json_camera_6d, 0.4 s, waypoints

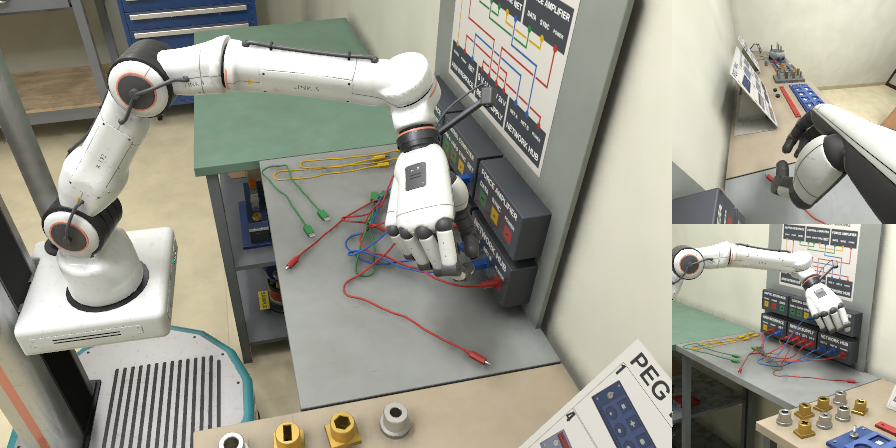R 204 64 866, 49 78 39, -36 59 -72, 5, tips 24 48 154, 25 86 157, 9 62 105, -14 57 94, -30 56 84. Base. Camera 775, -3 -78 -62
{"arm": {"position": [0.204, 0.064, 0.866], "rotation": [0.793, -0.215, -0.570, -0.359, 0.590, -0.723], "gripper": 0.005, "thumb": [0.024, 0.048, 0.154], "index": [0.025, 0.086, 0.157], "middle": [0.009, 0.062, 0.105], "ring": [-0.014, 0.057, 0.094], "little": [-0.030, 0.056, 0.084]}, "base": [0.000, 0.000, 0.000]}

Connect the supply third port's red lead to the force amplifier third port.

{"arm": {"position": [0.225, 0.194, 0.941], "rotation": [0.776, -0.205, -0.596, -0.396, 0.578, -0.714], "gripper": 0.005, "thumb": [0.025, 0.047, 0.154], "index": [0.025, 0.086, 0.157], "middle": [0.009, 0.061, 0.105], "ring": [-0.014, 0.057, 0.094], "little": [-0.030, 0.056, 0.084]}, "base": [0.000, 0.000, 0.000]}
